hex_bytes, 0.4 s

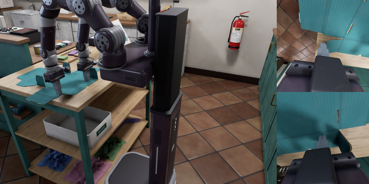R -331 587 1228, 1 100 -1, 42 0 91, 0. L -433 555 1002, 8 99 -7, 43 3 90, 0. Base. Camera 602, 0 49 87, 100 0 0

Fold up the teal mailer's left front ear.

801805801800800800F257DFA326D64E9805856FFF800800800
